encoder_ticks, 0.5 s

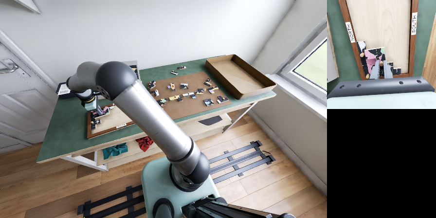R joints -40 40 2 81 -1 59 129, 493 392 72, 0 0 -100, -100 -4 0, 11. Torso joints 469. Base. Camera 3 128 631, 57 -18 -80, -30 -95 0
1598,2499,2070,2973,2031,2723,3521,11,469,0,0,2048

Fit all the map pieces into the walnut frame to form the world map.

1593,2516,2065,2980,2039,2693,3545,0,469,0,0,2048
